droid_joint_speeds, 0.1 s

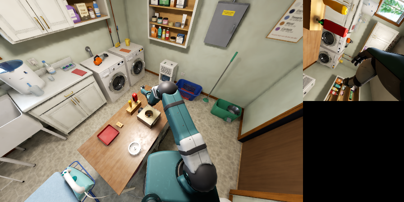R joints -23 62 91 -51 -75, 746 263 314, 91 -24 -32, 28 96 8, 58, tips 15 11 125, 21 83 126, 4 83 125. Torso joints 936. Base. Camera 16 178 1023, 63 4 -78, 6 -100 0

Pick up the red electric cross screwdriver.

[-0.24, 0.16, -0.61, 0.38, -0.33, 0.40, 0.000, 0.000, 0.000, 0.000, 0.000, 0.000, 0.000, 0.000, 0.000, 0.000, 0.000, 0.000, 0.00]
